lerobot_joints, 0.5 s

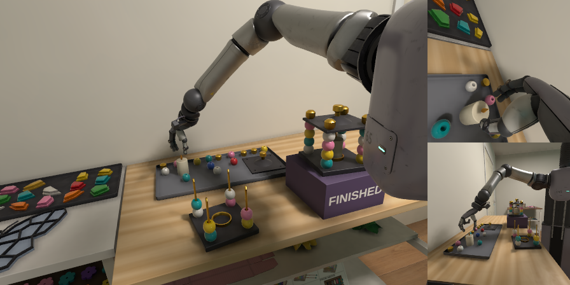R joints 124 48 9 82 77 24 -101, 557 -427 920, -1 0 -100, 84 -54 -1, 41, tips 13 13 104, 20 67 105, 6 67 106, -8 34 55. Torso joints 831. Base. Camera 255 316 1239, 22 -91 -36, -98 -20 -9
{"j1.pos": 123.8, "j2.pos": 47.9, "j3.pos": 9.3, "j4.pos": 81.8, "j5.pos": 77.3, "j6.pos": 23.7, "j7.pos": -101.0, "grip.pos": 51, "thumb_x.pos": 12.6, "thumb_y.pos": 12.8, "thumb_z.pos": 104.4, "index_x.pos": 19.6, "index_y.pos": 66.7, "index_z.pos": 105.4, "middle_x.pos": 5.7, "middle_y.pos": 66.6, "middle_z.pos": 105.5, "ring_x.pos": -8.2, "ring_y.pos": 33.8, "ring_z.pos": 55.4, "t1.pos": 831.1, "forward.pos": 0.0, "left.pos": 0.0, "turn_left.pos": 0.0}

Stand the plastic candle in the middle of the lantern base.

{"j1.pos": 122.4, "j2.pos": 47.7, "j3.pos": 9.6, "j4.pos": 80.7, "j5.pos": 76.0, "j6.pos": 22.9, "j7.pos": -99.5, "grip.pos": 37, "thumb_x.pos": 12.6, "thumb_y.pos": 16.3, "thumb_z.pos": 103.7, "index_x.pos": 19.6, "index_y.pos": 63.8, "index_z.pos": 104.9, "middle_x.pos": 5.3, "middle_y.pos": 63.6, "middle_z.pos": 104.7, "ring_x.pos": -8.2, "ring_y.pos": 33.8, "ring_z.pos": 54.4, "t1.pos": 831.1, "forward.pos": 0.0, "left.pos": 0.1, "turn_left.pos": 0.0}
